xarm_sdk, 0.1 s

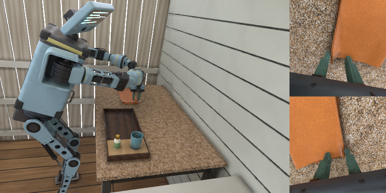R 564 64 37, 0 -1 -100, 100 -6 0, 32. L 580 314 37, 1 0 -100, -100 6 0, 34. Base. Camera 117 -1199 699, 34 84 -43, 94 -32 13
right.set_servo_cartesian([563.6, 64.1, 36.5, -179.9, 0.8, 86.8])
right.set_gripper_position(246)
left.set_servo_cartesian([579.9, 314.4, 37.4, -179.7, 0.2, -93.2])
left.set_gripper_position(264)
base.move(0.0, 0.0, 0.0)

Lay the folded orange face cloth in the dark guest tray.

right.set_servo_cartesian([563.5, 64.6, 62.0, -180.0, 0.8, 86.8])
right.set_gripper_position(313)
left.set_servo_cartesian([579.1, 313.7, 62.7, -179.8, 0.3, -93.2])
left.set_gripper_position(318)
